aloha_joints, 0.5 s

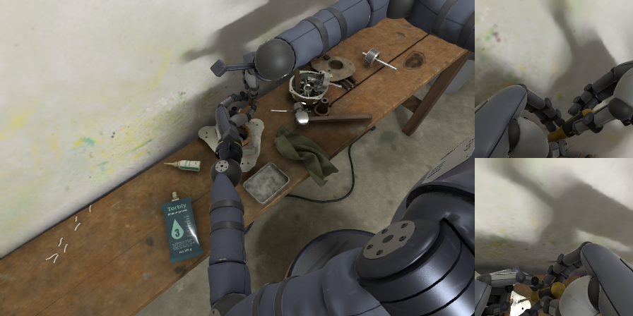R joints 85 7 -92 92 47 -103 114, 557 15 190, 7 0 -100, 84 -54 6, 17, tips 14 29 124, 23 60 125, 6 64 125, -10 43 56, -22 41 51. L joints 22 32 -45 94 141 -8 -19, 561 20 149, 11 -99 -7, -99 -11 -7, 15, tips 15 -28 124, 24 -57 126, 7 -58 126, -10 -41 58, -21 -40 52. Torso joints 628. Base. Camera 137 405 783, 41 -33 -85, -66 -75 -3
[0.380, 0.563, -0.788, 1.635, 2.454, -0.131, -0.323, 0.15, 0.015, -0.028, 0.124, 0.024, -0.057, 0.126, 0.007, -0.058, 0.126, -0.010, -0.041, 0.058, -0.021, -0.040, 0.052, 1.476, 0.128, -1.614, 1.599, 0.825, -1.805, 1.995, 0.18, 0.014, 0.029, 0.124, 0.023, 0.060, 0.125, 0.006, 0.064, 0.125, -0.010, 0.043, 0.056, -0.022, 0.041, 0.051, 0.628, 0.000, 0.000, 0.000]

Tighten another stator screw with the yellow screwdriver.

[0.380, 0.563, -0.788, 1.635, 2.454, -0.131, -0.323, 0.00, 0.016, -0.041, 0.121, 0.023, -0.051, 0.124, 0.006, -0.051, 0.123, -0.011, -0.043, 0.056, -0.021, -0.041, 0.051, 1.475, 0.128, -1.614, 1.598, 0.824, -1.805, 1.996, 0.34, 0.015, 0.023, 0.124, 0.024, 0.070, 0.125, 0.006, 0.070, 0.125, -0.010, 0.040, 0.062, -0.021, 0.039, 0.055, 0.628, 0.000, 0.000, 0.000]
